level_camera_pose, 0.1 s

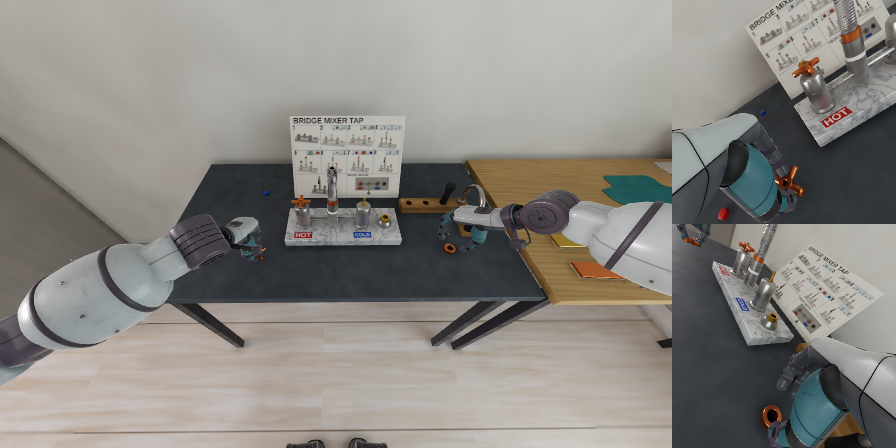R 376 576 419, -2 100 3, -63 -3 77, 46, tips 21 25 153, 34 91 155, 9 91 154. L -244 574 379, 0 100 4, 3 4 -100, 8, tips 21 -36 153, 24 -74 155, 9 -55 80. Base. Head 0 50. Camera 1412, 0 76 64, 100 0 0
R594644355498600503437497577046t500500500i500500500m500500500 L439643345500600504503504400008t500500500i500500500m500500500 B500500500 E500500

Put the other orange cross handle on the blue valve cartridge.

L451638342500600504492504400000t501487497i502511496
